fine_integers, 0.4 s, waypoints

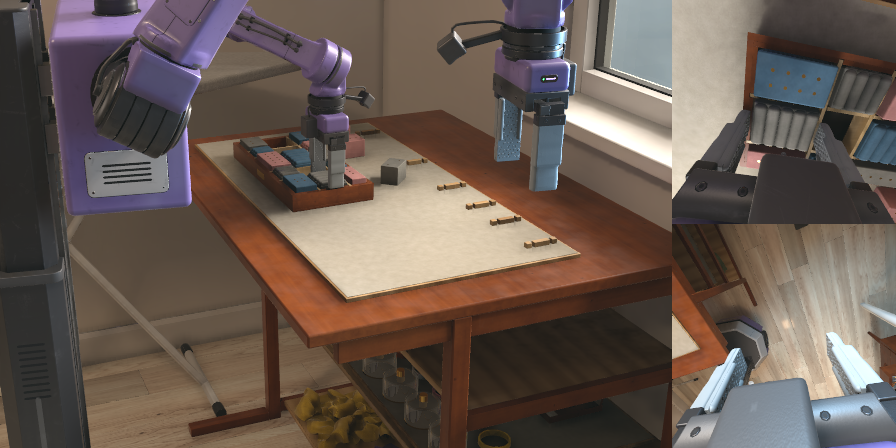R 476 -489 318, 0 0 -100, 0 -100 0, 94. L 409 271 55, -1 0 -100, -19 98 0, 76. Base. Camera 46 -1490 679, 20 91 -37, 98 -21 -1
47605,-48884,31790,31391,35,-38,9400,40931,27133,5469,2948,-31199,32,7579,0,0,0

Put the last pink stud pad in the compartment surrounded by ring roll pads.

47599,-48878,31798,31394,35,-36,9400,43112,32418,8494,3072,-31199,22,7579,-1,-1,-2
